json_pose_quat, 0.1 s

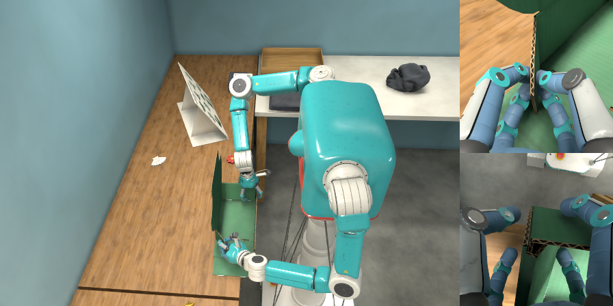R 296 -131 852, -15 -5 -99, 58 81 -13, 55, tips 0 -29 123, 38 0 123, 0 39 123, -38 0 123. L 394 138 860, 64 -68 -34, -40 -68 61, 0, tips 0 5 121, 9 0 122, 0 -8 122, -7 0 122. Base. Camera 249 984 2102, 9 -74 -67, -100 -8 -4
{"right": {"position": [0.296, -0.131, 0.852], "rotation": [0.061, -0.308, -0.948, 0.047], "gripper": 0.055, "thumb": [0.000, -0.029, 0.123], "index": [0.038, 0.000, 0.123], "middle": [0.000, 0.039, 0.123], "ring": [-0.038, 0.000, 0.123]}, "left": {"position": [0.394, 0.138, 0.860], "rotation": [0.396, 0.819, -0.043, 0.414], "gripper": 0.000, "thumb": [0.000, 0.005, 0.121], "index": [0.009, 0.000, 0.122], "middle": [0.000, -0.008, 0.122], "ring": [-0.007, 0.000, 0.122]}, "base": [0.000, 0.000, 0.000]}

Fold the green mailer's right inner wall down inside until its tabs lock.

{"right": {"position": [0.295, -0.134, 0.847], "rotation": [0.074, -0.308, -0.947, 0.043], "gripper": 0.049, "thumb": [0.000, -0.024, 0.123], "index": [0.037, 0.000, 0.123], "middle": [0.000, 0.038, 0.123], "ring": [-0.038, 0.000, 0.124]}, "left": {"position": [0.393, 0.138, 0.843], "rotation": [0.387, 0.827, -0.045, 0.405], "thumb": [0.000, -0.017, 0.103], "index": [-0.023, 0.000, 0.094], "middle": [0.000, 0.024, 0.093], "ring": [0.026, 0.000, 0.091]}}
